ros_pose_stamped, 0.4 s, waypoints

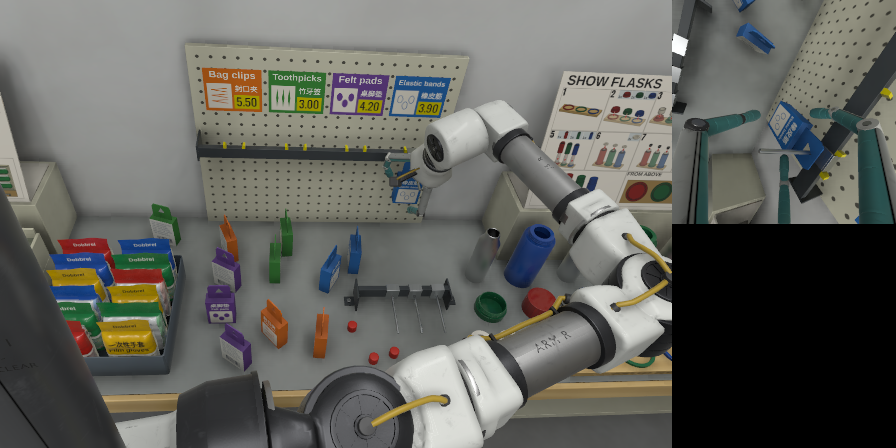R 602 -509 208, 53 -10 -84, 82 -18 54, 87, tips 0 -47 199, 45 25 199, -44 26 199. Base. Camera -147 -108 925, 66 -21 -72, -22 -97 9
pose: {position: {x: 0.6022, y: -0.5086, z: 0.2081}, orientation: {x: 0.745, y: 0.604, z: 0.183, w: 0.216}}
gripper: {position: 0.0873}
thumb: {thumb_x: 0.0000, thumb_y: -0.0472, thumb_z: 0.1993}
index: {index_x: 0.0446, index_y: 0.0254, index_z: 0.1994}
middle: {middle_x: -0.0444, middle_y: 0.0261, middle_z: 0.1994}
base: {forward: 0.0000, left: 0.0000, turn_left: 0.000}

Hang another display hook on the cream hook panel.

pose: {position: {x: 0.5854, y: -0.5058, z: 0.2133}, orientation: {x: 0.745, y: 0.604, z: 0.184, w: 0.216}}
gripper: {position: 0.0740}
thumb: {thumb_x: 0.0000, thumb_y: -0.0387, thumb_z: 0.1993}
index: {index_x: 0.0371, index_y: 0.0214, index_z: 0.1994}
middle: {middle_x: -0.0369, middle_y: 0.0216, middle_z: 0.1994}
base: {forward: 0.0000, left: -0.0002, turn_left: 0.000}
